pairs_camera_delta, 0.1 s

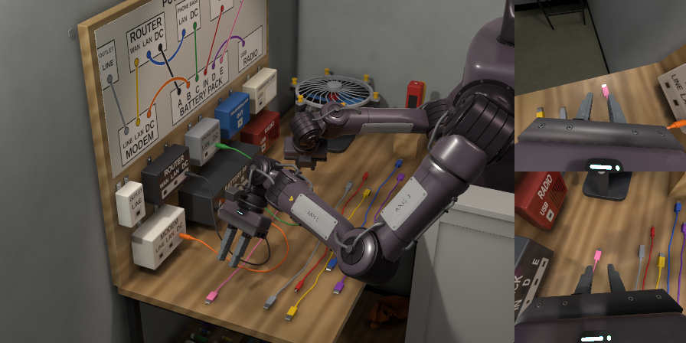R 132 -17 1975, 7 42 90, 99 5 -10, 27. L -64 193 1618, -39 92 6, -72 -34 60, 27. Base. Camera 1085, -1 -86 -50

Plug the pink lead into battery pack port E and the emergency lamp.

R: position x=-2 y=+6 z=+32 rotation rx=+0.1 ry=+7.8 rz=+4.5 | L: position x=-17 y=+21 z=+8 rotation rx=-0.1 ry=-7.7 rz=-4.6
